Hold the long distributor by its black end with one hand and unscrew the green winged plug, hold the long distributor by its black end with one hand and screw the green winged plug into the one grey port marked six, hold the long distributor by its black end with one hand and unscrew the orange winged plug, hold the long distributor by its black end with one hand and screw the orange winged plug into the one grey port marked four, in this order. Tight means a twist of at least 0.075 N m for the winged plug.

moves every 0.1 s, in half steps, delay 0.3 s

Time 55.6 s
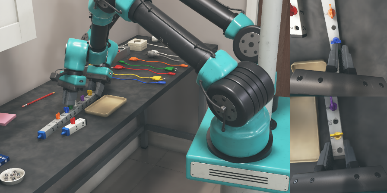C523 R447674657475578443408500540025 L428666618479595477425500566003

L495500504500566500500
L496500506500590500500
L498500507500602500500
L499500509500608500500
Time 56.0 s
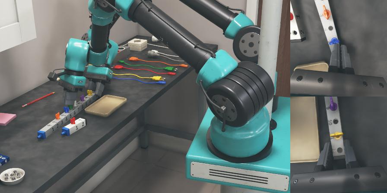C523 R447674657475578443408500540025 L428666618476595481438500578002

L501500508497608499500
L503500508498598501500
L505500507500592500500
L504500505499580498500
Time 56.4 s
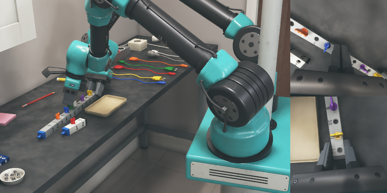C523 R447674657475578443408500540025 L427666620469595503508500600002

L504500505500568500500
L503500503500556500500
L503500503498546501500
L503500503498540501500
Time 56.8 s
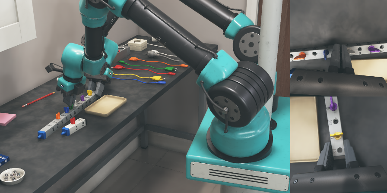C523 R447674657475578443408500540025 L428666621477595521566500575002

L503500501500538500500
L503500501500538500500
L503500501498540501500
L504500500498542501500
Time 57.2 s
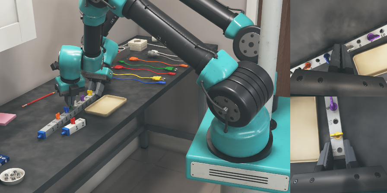C523 R447674657475578443408500540025 L428666622485595527588500548002

L504500500500544500500
L504500500499548498500
L504500500498552501500
L506502500498560501500
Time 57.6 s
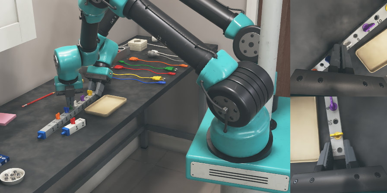C523 R447674657475578443408500540025 L429666622494595531598500520002

L506502498500568500500
L506500498500574500500
L505500496498578501500
L503500497498564501510
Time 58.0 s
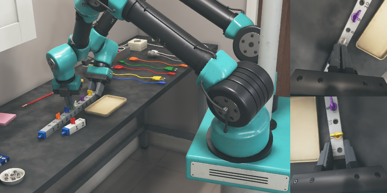C523 R447674657475578443408500540025 L430666622506595530598500479002

L502502499500534500509
L500500500
hold
L500496500
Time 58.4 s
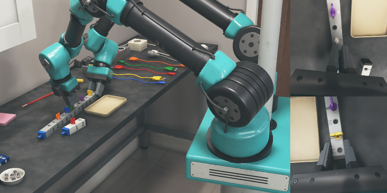C523 R447674657475578443408500540025 L431666621520595523576500435010

L500488500
L500486500500486500500
L496492501500460500500
L495498504500438500500
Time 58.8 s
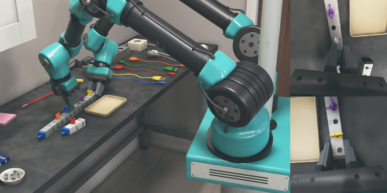C523 R447674657475578443408500540025 L431666621520595523575500434011

L495500504500428500500
L494500502500426500500
L494500500500434500500
L496500500500440500500
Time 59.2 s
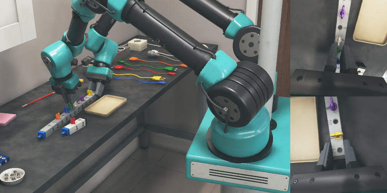C523 R447674657475578443408500540025 L431664622512595528593500462011

L496500500501446502500
L496500500501452502500
L497500499500456500500
L497502499500456500500
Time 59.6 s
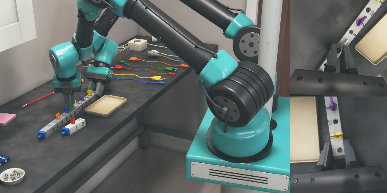C523 R447674657475578443408500540025 L429664622497595530600500509011

L497502499500458500500
L497500499502458499500
L496500500503458501500
L495500498501454502500
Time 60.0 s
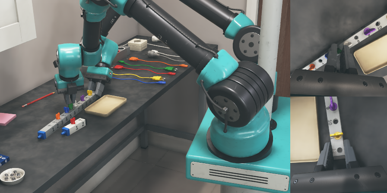C523 R447674657475578443408500540025 L429665622487595527591500541011

L497500497500450500500
L497498497502440499500
L496500495502428499500
L495500493500418500500
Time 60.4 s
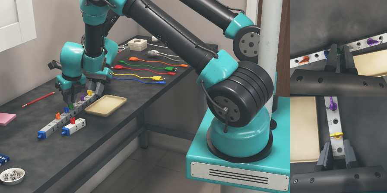C523 R447674657475578443408500540025 L428664621478595522573501569011

L495500493500406500500
L499500492501398502500
L501500491501394502500
L502500493500400500500
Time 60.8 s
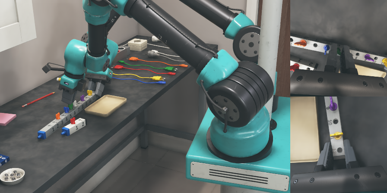C523 R447674657475578443408500540025 L427664620470595507524500597011

L504500494500414500500
L504500494500428500500
L503502497500450500500
L502506499500470500500
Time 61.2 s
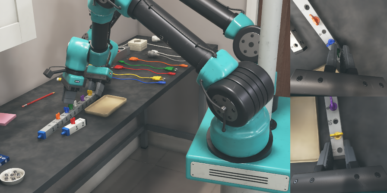C523 R447674657475578443408500540025 L427664618473595485451500587011

L500510500
L500512500
L500508500500500500500
hold
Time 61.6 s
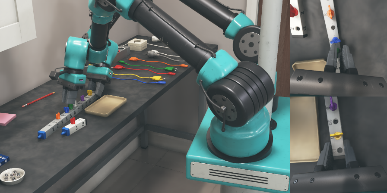C523 R447674657475578443408500540025 L428665618479595477425499567011

hold
L500498500499500498497
hold
L500500500500500500491
hold
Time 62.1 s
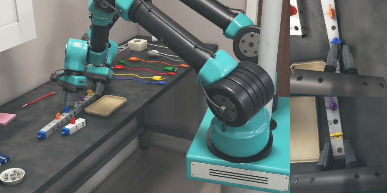C523 R447674657475578443408500540025 L428667617479595477425499566011

hold
L498500501498506501500
L496500501498534501500
L495500504500566500500
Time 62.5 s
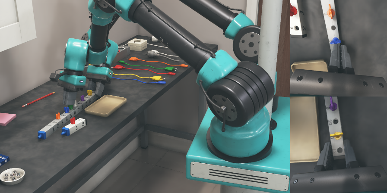C523 R447674657475578443408500540025 L428666618480595477425500567002

L496500506500590500500
L498500507500602500500
L499500509500606500500
L501502508498606501500
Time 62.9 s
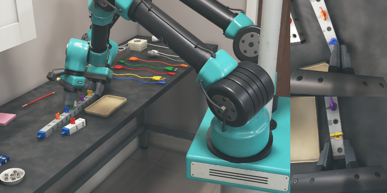C523 R447674657475578443409500540025 L427666618474595483444500583002

L503502508498598501500
L505502507499594498500
L504500505499580498500
L503500503500566500500
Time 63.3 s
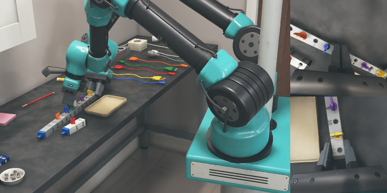C523 R447674657475578443408500540025 L427666620469595505517500599002

L503502503500556500500
L503502503498546501500
L503500501498542501500
L503500501500540500500
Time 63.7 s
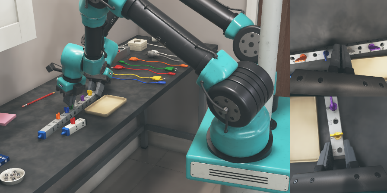C523 R447674657475578443408500540025 L428666621478595522571500571002

L503502501498538501500
L503502501498540501500
L504502500500542500500
L504502500500544500500
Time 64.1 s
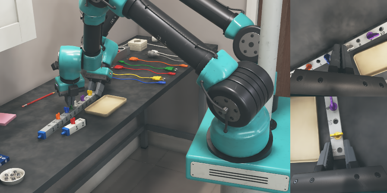C523 R447674657475578443408500540025 L428666622487595528590500544002

L504502500498548501500
L504502500498552501500
L504502499500560500500
L506502498499568498500
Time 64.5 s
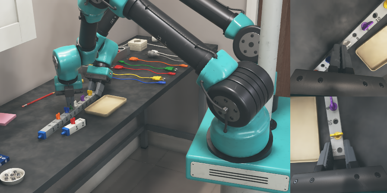C523 R447674657475578443408500540025 L429666622495595531599500515002

L506502498500574500500
L505502496500580500500
L503500497500562500510
L501500497500530500509
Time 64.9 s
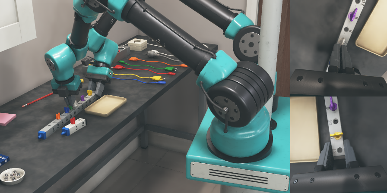C523 R447674657475578443408500540025 L430666622509595530596500471002

hold
hold
L500496500
L500488500
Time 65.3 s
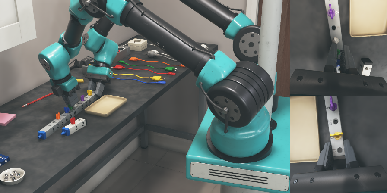C523 R447674657475578443408500540025 L431666621521595523575500434011

L498486501498484501500
L497492503498458501500
L495500504501438502500
L494502502501428502500
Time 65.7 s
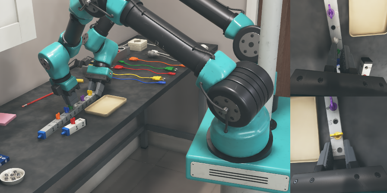C523 R447674657475578443408500540025 L431665621521595523575500434011

L494500502500428500500
L494498502500434500500
L494500500500438500500
L496500500500446500500
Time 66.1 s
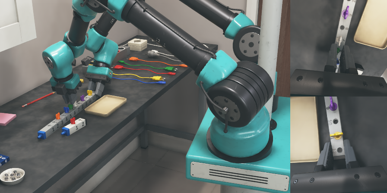C523 R447674657475578443408500540025 L430665622509595529595500470011

L496500500501452502500
L496500500501456502500
L497500499500458500500
L497500499502460499500
